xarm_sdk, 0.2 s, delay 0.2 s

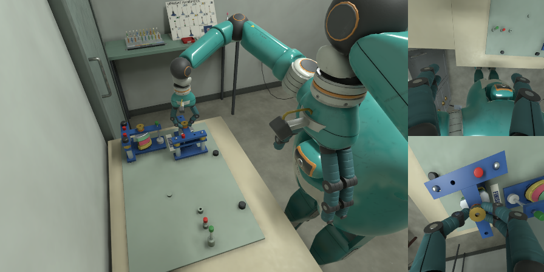R 429 -394 126, 1 -1 -100, 97 -25 1, 18, tips 0 -18 144, 12 17 145, -12 19 146. L 342 147 406, 0 0 -100, 0 -100 0, 126, tips 0 75 145, 12 -74 147, -12 -74 147. Base. Camera 565 336 707, -21 -72 -66, -95 30 -2
right.set_servo_cartesian([429.4, -394.2, 126.5, 179.3, 0.2, 75.3])
right.set_gripper_position(124)
right.move_thumb(0.0, -17.5, 144.0)
right.move_index(11.5, 16.9, 144.8)
right.move_middle(-11.5, 19.0, 145.7)
left.set_servo_cartesian([342.1, 146.6, 405.6, 179.8, -0.1, 0.1])
left.set_gripper_position(850)
left.move_thumb(0.0, 75.1, 145.4)
left.move_index(11.5, -74.0, 146.6)
left.move_middle(-11.5, -74.0, 146.5)
base.move(0.0, 0.0, 0.0)

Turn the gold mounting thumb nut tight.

right.set_servo_cartesian([428.1, -395.0, 125.0, 179.6, 0.2, 57.4])
right.set_gripper_position(17)
right.move_thumb(0.0, 20.5, 119.0)
right.move_index(11.5, -13.1, 130.9)
right.move_middle(-11.5, -14.9, 128.7)
left.set_servo_cartesian([342.3, 145.8, 405.9, 179.9, -0.1, 0.1])
base.move(-0.1, 0.0, 0.0)
